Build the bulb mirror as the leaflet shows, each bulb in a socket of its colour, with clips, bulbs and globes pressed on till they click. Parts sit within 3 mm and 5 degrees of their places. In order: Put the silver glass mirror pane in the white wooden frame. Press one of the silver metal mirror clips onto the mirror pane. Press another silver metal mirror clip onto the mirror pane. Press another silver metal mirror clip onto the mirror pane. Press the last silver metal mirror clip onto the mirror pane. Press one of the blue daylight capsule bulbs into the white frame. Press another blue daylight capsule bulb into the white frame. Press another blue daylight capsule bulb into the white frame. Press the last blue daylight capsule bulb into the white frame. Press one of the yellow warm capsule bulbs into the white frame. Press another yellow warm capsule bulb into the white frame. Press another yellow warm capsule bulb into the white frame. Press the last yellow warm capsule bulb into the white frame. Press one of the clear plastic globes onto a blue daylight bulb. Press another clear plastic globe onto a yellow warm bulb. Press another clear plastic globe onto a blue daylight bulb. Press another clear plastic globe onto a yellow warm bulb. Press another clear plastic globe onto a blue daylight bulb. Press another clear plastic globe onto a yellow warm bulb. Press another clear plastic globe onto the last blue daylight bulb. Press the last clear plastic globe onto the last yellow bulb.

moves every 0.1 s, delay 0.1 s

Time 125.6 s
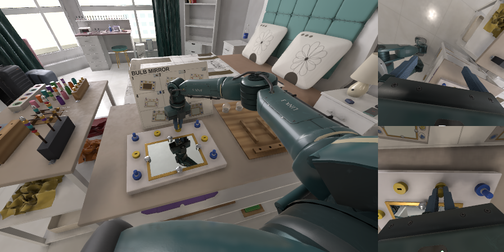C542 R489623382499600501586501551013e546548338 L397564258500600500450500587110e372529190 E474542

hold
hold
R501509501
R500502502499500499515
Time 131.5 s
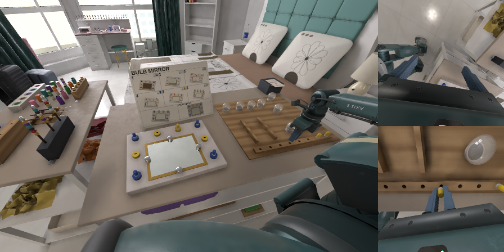C542 R619621359500600501590500543013e621542289 L397564258500600500450500586110e372529189 E474542

R459476503499499500500
R448489504
R443498504
R442500505500499501500
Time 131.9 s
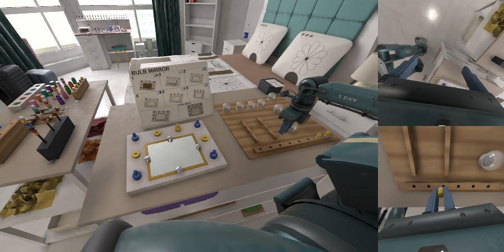C542 R601612361501600500590500544013e621542290 L397564258500600500450500587110e372528189 E474542

R442500504
R443500504
R442500505500499500500
R442500505e479496531 Le500501500
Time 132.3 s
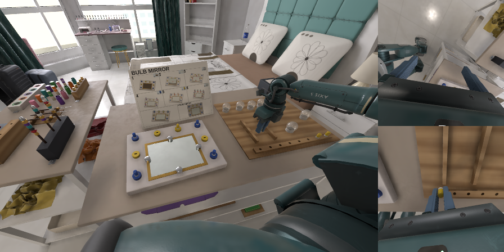C542 R577612363500600500589500545013e616541299 L397564258500600500450500587110e372528189 E474542

R442500504499499501500
R444499505
R443501504499499501500
R443500504
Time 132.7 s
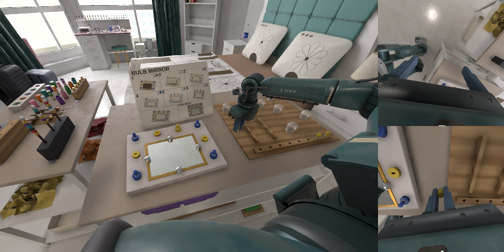C542 R553612366500600500589500546013e606540313 L397565258500600500450500587110e372529189 E474542

R443500504500499500500e464495528
R442500504
R442499505500499501500
R444500504
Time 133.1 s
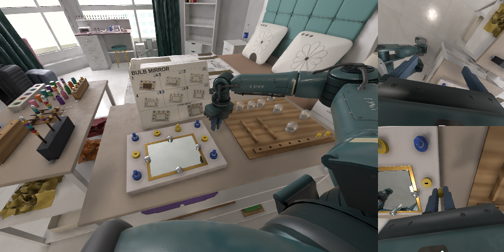C542 R528612368500600500588500547013e590539325 L397564258500600500450500587110e372529189 E474542

R444500504500499500500
R443500504500499500500
R442500505
R443500505500499501500
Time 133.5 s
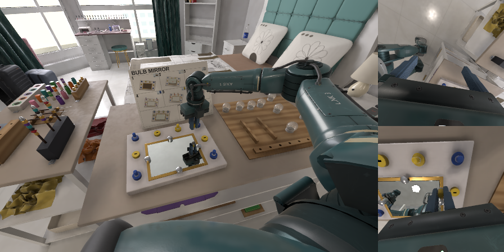C542 R505612370500600499588500548013e571540334 L397564258500600500450500587110e372529189 E474542

R444499504
R445500504
R447501504500499500500
R452502504
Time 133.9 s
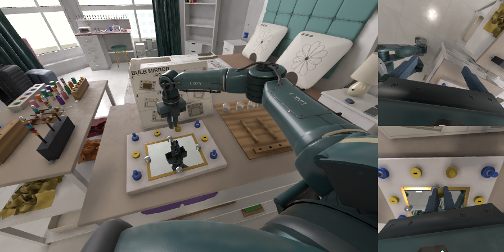C542 R481612372500600499587500549013e548542337 L397564258500600500450500587110e372529189 E474542

R461503504
R470505503
R481507502
R491508501
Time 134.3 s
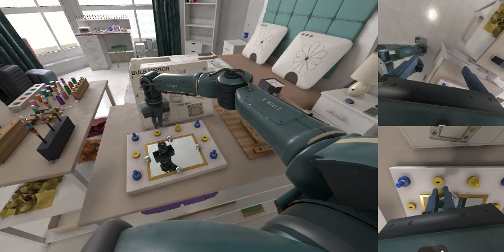C542 R466614374500600499587500550013e529545335 L397564258500600500450500587110e372529189 E474542

R497505501
hold
R500500500
hold
hold
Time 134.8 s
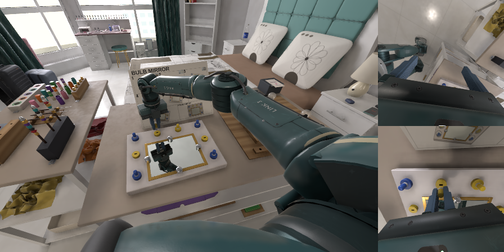C542 R464616374500600500587500550013e526546333 L397564258500600500450500587110e372529189 E474542

hold
R500506501
R499512501
R499513501
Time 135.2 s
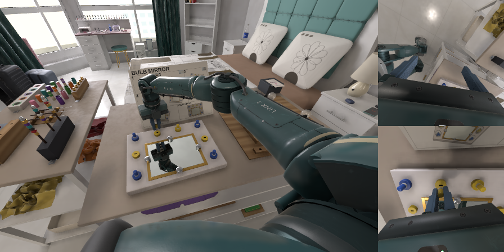C542 R464617374500600500587500550013e525547333 L397564258500600500450500587110e372529189 E474542

R499511501
R500510500
R500509500
R500506501
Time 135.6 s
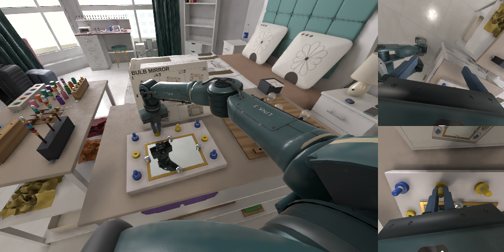C542 R464622374500600500587500550013e524550333 L397564258500600500450500587110e372529189 E474542

hold
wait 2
R501505501
R502510500
R502514500
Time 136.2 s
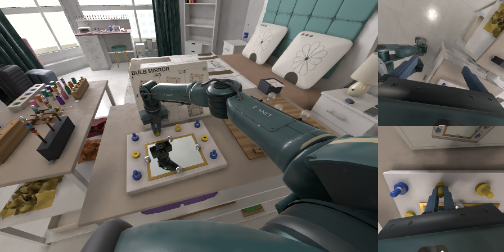C542 R464623374500600500587500550013e523550333 L397564258500600500450500587110e372529189 E474542

R503518499
hold
R503518499
hold
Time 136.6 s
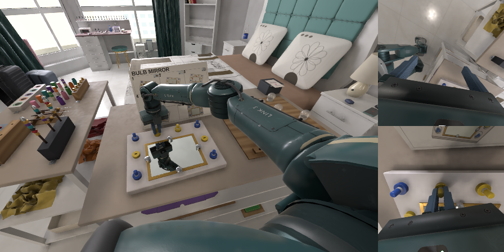C542 R464623375499600501587501550013e524551333 L397565258500600500450500587110e372529190 E474542

hold
R501509501
R500502501499500499515
R500500501
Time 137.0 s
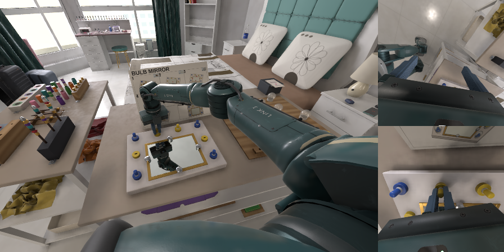C542 R464623374500600500587500550014e524551333 L397565258500600500450500587110e372529189 E474542

hold
hold
hold
hold
R500486500
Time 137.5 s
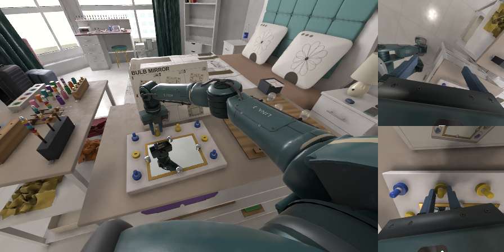C542 R464623374500600500587500550028e524550332 L397564258500600500450500587110e372529189 E474542

R504473500
R522471500500503500500
R543482499501507500503e553482513
R556491500502510500500e563483510
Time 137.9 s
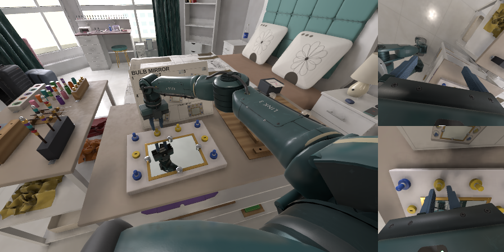C542 R468615374500600500587500549028e530545335 L397564258500600500450500587110e373529189 E474542

R558497499502510500500
R558499499501510500500
R558501499501510500500
R558500500502510500500
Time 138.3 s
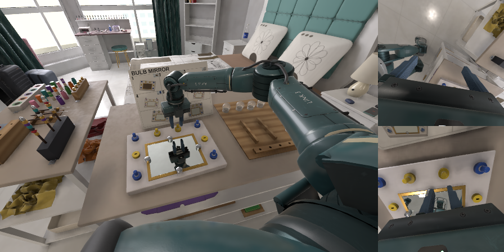C542 R491613374500600504593499536031e555540337 L397565258500600500450500587110e372529189 E474542

R558501499502510500500
R558501499501510499500
R558500499501510499500
R557500500502509500500
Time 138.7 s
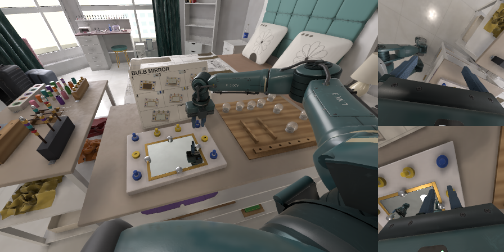C542 R516613373501600506598498521031e578539332 L397565258500600500450500587110e372529189 E474542

R559500499502510500500
R559500499502510499500
R559500500502510499500
R557500500502510500500
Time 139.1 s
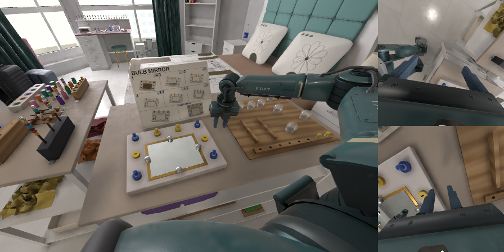C542 R540613372502600509600497507031e596540322 L397565258500600500450500587110e372529189 E474542

R558500499502510500500
R559500499502510500500
R559500499502510499500
R559500500502510499500
